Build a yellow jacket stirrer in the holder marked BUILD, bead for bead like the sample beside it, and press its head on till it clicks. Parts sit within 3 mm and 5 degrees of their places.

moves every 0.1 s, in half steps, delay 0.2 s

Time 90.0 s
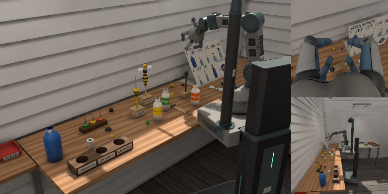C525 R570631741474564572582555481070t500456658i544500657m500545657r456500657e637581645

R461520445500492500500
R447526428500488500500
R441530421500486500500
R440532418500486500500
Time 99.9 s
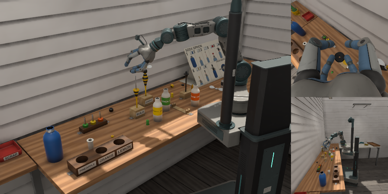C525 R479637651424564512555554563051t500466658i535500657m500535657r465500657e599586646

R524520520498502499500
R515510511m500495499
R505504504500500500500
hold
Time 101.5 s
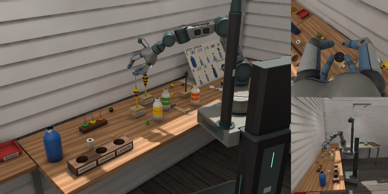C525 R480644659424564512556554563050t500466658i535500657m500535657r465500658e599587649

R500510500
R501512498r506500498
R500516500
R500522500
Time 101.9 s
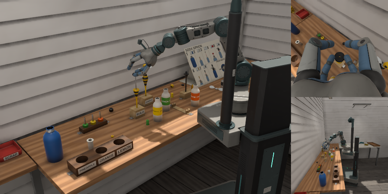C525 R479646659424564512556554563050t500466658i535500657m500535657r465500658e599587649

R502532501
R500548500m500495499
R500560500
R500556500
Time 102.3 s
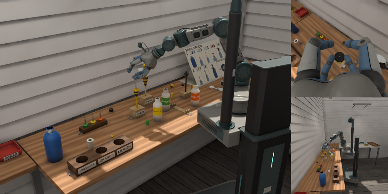C525 R479651659424564512556554563050t500466658i535500657m500535657r465500658e598588649

R502546501
R500532500
R501524498
R501514498r505500498
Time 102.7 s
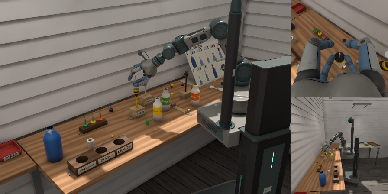C525 R479662659424564512556554563051t500466658i535500657m500535658r466500657e594590649

R502508501m500494498
R500504500
hold
hold
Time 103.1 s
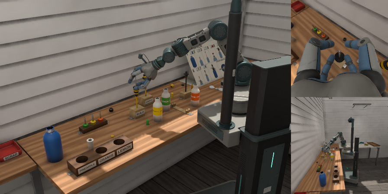C525 R480666659424564512556554563051t500466658i535500657m500535658r466500657e593591648

hold
R497496501t500491500i508500500m500503499r496500499
R495492502t500490500i510500500m500506499r493500499
Rm500507499r492500499
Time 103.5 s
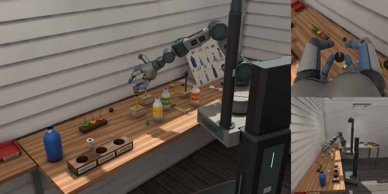C525 R479666659424564512556554563050t500466658i535500657m500535657r465500657e593591648

Rm500507500r493500500
R500500500r495500501
Rm500503501
R504496500r499500501
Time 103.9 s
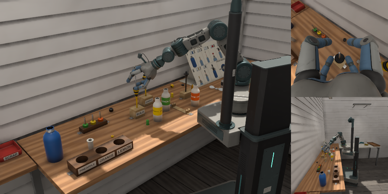C525 R479665659424564512556554563066t500456658i544500657m500542657r458500656e593591649

R526478496
R552462497
R574466516501498498500
R586484539503496499500t500505500i496500500m500495500r505500500
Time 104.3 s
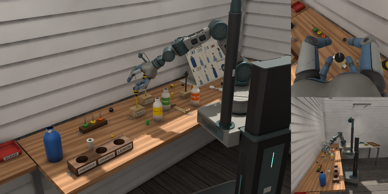C525 R481664659424564512556554563070t500456658i544500657m500545657r455500657e595590648

R587500555503496497500
R588508562503494497500t500505500i496500500m500495500r505500500
R587514565503494497500t500504500i496500500m500495500r505500500
R585516569503494497500t500501500i499500500m500499500r501500500e556500503
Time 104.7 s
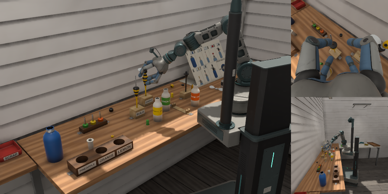C525 R498659666424564512555553565063t500459658i542500657m500542657r458500657e611585649

R585516569503494497500t500505498i493500498m500492498r507500498
R585514569503494497500t500501500i498500500m500499500r501500500
R581514574504492495500t500504499i495500499m500494499r506500499
R577514577504492495500t500507498i491500498m500490497r510500497
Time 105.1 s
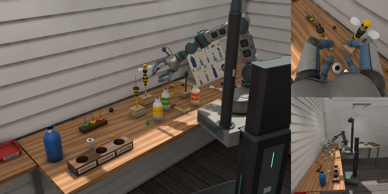C525 R517663680425565511553550569056t500463657i539500657m500538657r462500657e623584650

R570512582503494497500t500499501i501500501m500502501r499500501
R562510587503494497500
R540512595504492495500t500495502i505500502m500507502r493500502
R516512600504492495500
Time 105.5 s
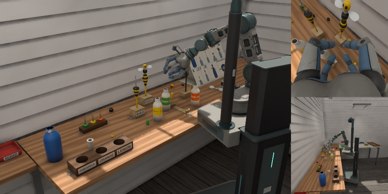C525 R533665696426567509550546573042t500468656i532500656m500530655r470500655e630585654

R476526588503494497500
R441538568505494498500
R416548545505494498500e432544559
R407552531505494498500e428546549
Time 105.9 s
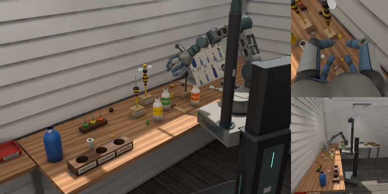C525 R537669716427568507547543577054t500464658i537500657m500537657r463500657e626590668

R404554518505496498500e423546540
R403554511505496498500
R404554509505496498500
R408554509505496498500
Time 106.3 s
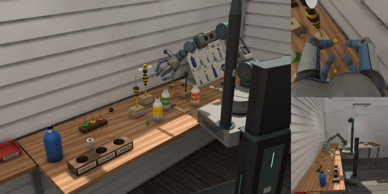C525 R519679724428570505544539581054t500464658i537500657m500537657r463500657e611600680

R425556506
R448556503504498500500
R473550501
R491542500
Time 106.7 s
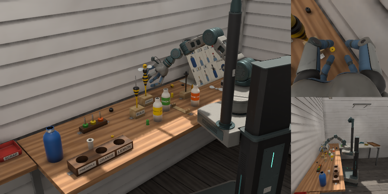C525 R500691726430571504542536583054t500464658i537500657m500537657r463500657e595610686

R498524499
hold
hold
hold
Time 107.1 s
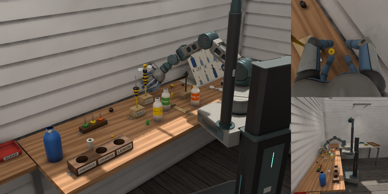C525 R497700726430571505541535584054t500464658i537500657m500537657r463500657e590615688

R486512498
R471522496
R467528496
R473528497
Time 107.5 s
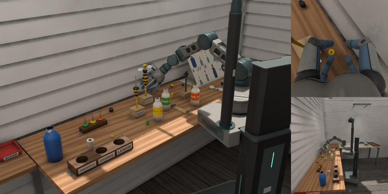C525 R495702726429571505541535584054t500464658i537500657m500537657r463500657e589615689

R486524498
R494518499
R498512499
R500508500
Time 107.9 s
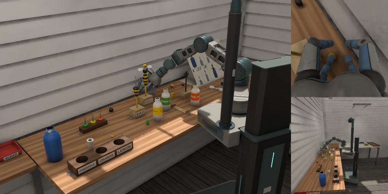C525 R490707725430571505542535584054t500464658i537500657m500537657r463500657e584620689

R502504501
R505502504
R509502509
R514502513r498500501
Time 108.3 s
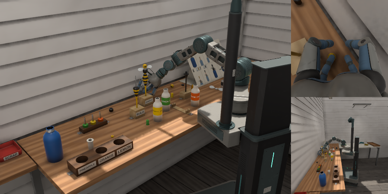C525 R490709725429571505541535584054t500464658i537500657m500537657r464500657e583621690

R518500515
R519500517r497500501e516510507
R520500518
R521502516r496500501
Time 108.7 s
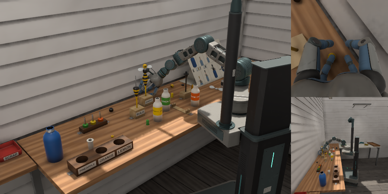C525 R493709728430571505541535584054t500464658i537500657m500537657r465500657e585621691

R518502515
R516502514
R512502512
R507502508
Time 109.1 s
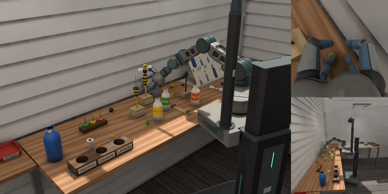C525 R497709731429571505541535584054t500464658i537500657m500537657r464500657e588622693

R503498503r495500502
R502492501
R508482506
R517472510r498500500
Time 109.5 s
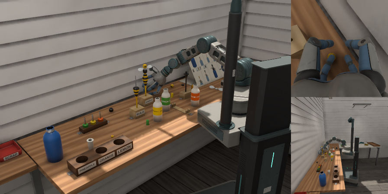C525 R499708733430571505542535584054t500464658i537500657m500537657r463500658e589622693

R527464514r502500499
R528462515
R519476511
hold
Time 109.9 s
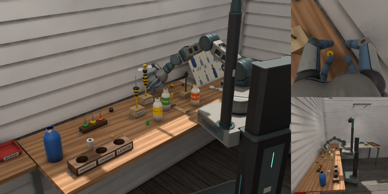C525 R503702735429571506542535584054t500464658i537500657m500537657r461500658e593619693

hold
hold
hold
R494502493493514501500t500497500i503500500m500503500r498500500
R491504487488530503500
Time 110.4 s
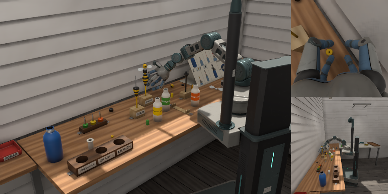C525 R504700736429571505541535584054t500464658i537500657m500537657r462500658e595617693

R488504483486536502500
R491504487486536502500
R491504487486534502500
R490504484488534503500
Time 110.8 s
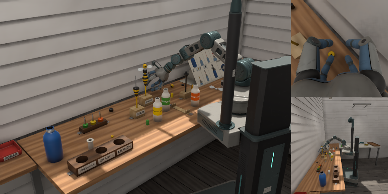C525 R503701734430570512554542573059t500461658i539500658m500539658r460500658e593614690

R485506480490526502500
R484508477494516499500
R490506484496508498500
R496500494500504500500
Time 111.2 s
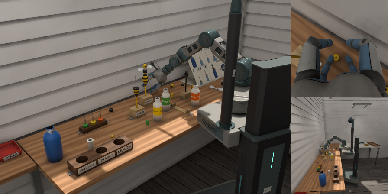C525 R500702731432570522568549554060t500461658i540500658m500540658r460500658e590611684

hold
hold
R502516501
R502528501e498524505
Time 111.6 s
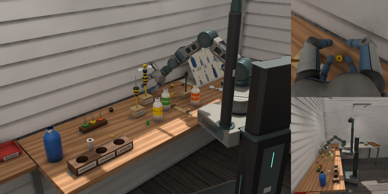C525 R499702729433571524571550550060t500461658i540500658m500540658r460500658e588610683

R502532501e498526505
R503528499e496518505
R498524499e490514507
R500520500
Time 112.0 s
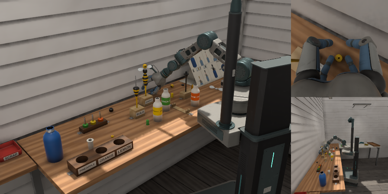C525 R499707729434571523571550550060t500461658i540500658m500540658r460500658e587614683

R500512500
R501508498t500506500i495500500m500495500r506500500
R503506499
R503506499t500506500i495500500m500495500r505500500
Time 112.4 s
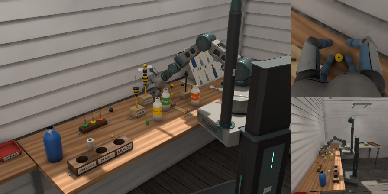C525 R499711729433571523571550551060t500461658i540500658m500540658r461500658e586616684

R504506500t500505500i495500500m500495500r506500500
R503506499i495500500m500495500r504500500
Rt500503499i497500499m500497499r504500499
Rt500504498i494500498m500494498r506500498
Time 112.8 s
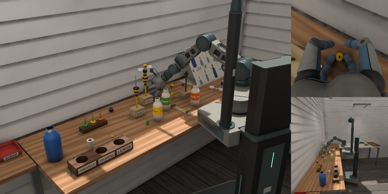C525 R500712729433571523571550551047t500467658i534500657m500534657r467500657e586616685

Rt500501500i499500500m500498500r501500500
Rm500498501r501500500
R500498500i501500501m500497501r501500500
R500494500t500499500
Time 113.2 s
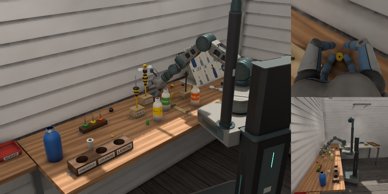C525 R500713729433571523571550551041t500472657i529500656m500531657r469500657e586617685

R500484500r502500500
R500470500r503500500
R500458500
R500454500m500496498r504500499
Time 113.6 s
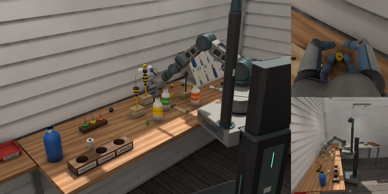C525 R500711729433571523571550551042t500470657i530500657m500531659r468500658e587615684

R500470500
Rr505500498
hold
Rr505500498
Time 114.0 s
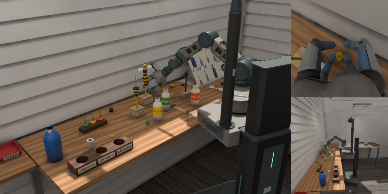C525 R500703729433571524571550551042t500470657i530500657m500531658r468500658e589611682

Rm500496498r505500498
Rr505500498
R504492500m500495498
R515466496r505500498
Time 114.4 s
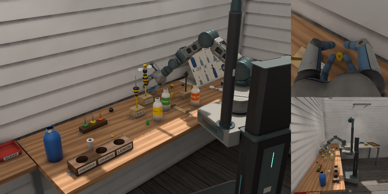C525 R500703729433571523571550551042t500470657i530500657m500531658r469500658e589611682

R528440491
R550426485r506500498
R568422480m500494498
R578422478
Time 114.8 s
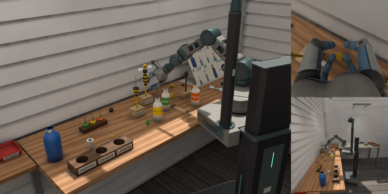C525 R503696728433571524571550551042t500470657i530500657m500531657r469500657e593606680

R579422476
R577424475
R576424473
R574424468
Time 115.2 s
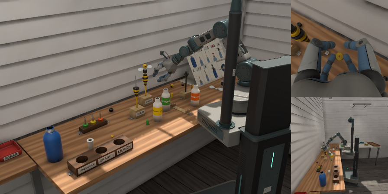C525 R519679723433570524571550550042t500470657i530500657m500531657r469500657e609594671

R571424460m500493498r506500498
R559430441
R540442426r507500498
R499464414
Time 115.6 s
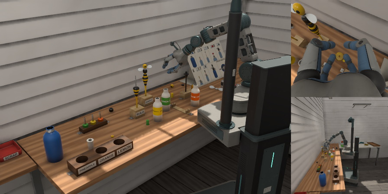C525 R535663717433570524571550551042t500470657i530500657m500531657r469500657e626585659

R459480411
R428484417
R416478429
R410474437e455508506
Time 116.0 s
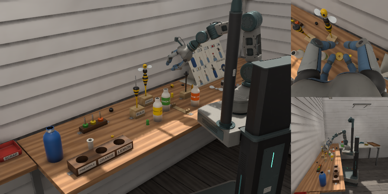C525 R536654699433570524570550551041t500470657i530500657m500530657r469500658e634581647

R406474445
R406472446r508500498
R401470451
R401472451
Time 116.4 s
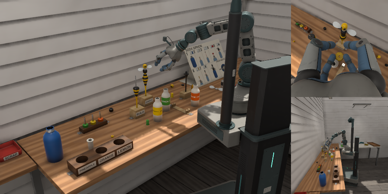C525 R517649685434571523571550550041t500470657i530500657m500530657r469500658e625582648

R403472452m500493498
R406474451
R413480450
R434494451
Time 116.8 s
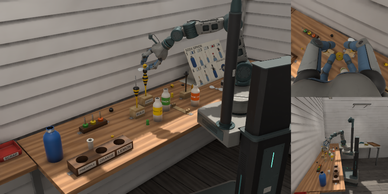C525 R496643675434571523571550550042t500470657i530500657m500530658r470500658e609583650

R458508452
R477516459m500492498
R489516466r508500497
R495510482
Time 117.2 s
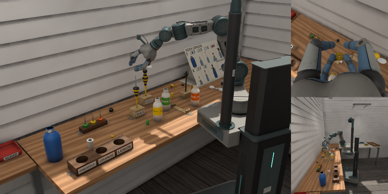C525 R481642664434571523571549550041t500470657i530500657m500530658r470500658e595586648

hold
hold
Rm500492497
R502506501
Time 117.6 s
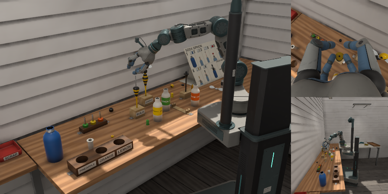C525 R480644660433571523571550550041t500470657i530500657m500530658r470500658e593586647

R502510501
R501512498
R501510498
R500508500
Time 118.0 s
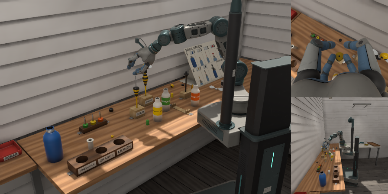C525 R480645660433571523571550550041t500470657i530500657m500530658r470500658e593586647

R500508500m500492496
R500512500
R500514500r508500497
R500520500
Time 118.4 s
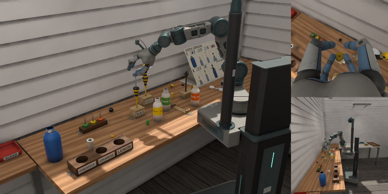C525 R480647660433571523571550550041t500470657i530500657m500530658r470500658e593587647

R500530500
R500546500
R502556501e491516496
R502550501
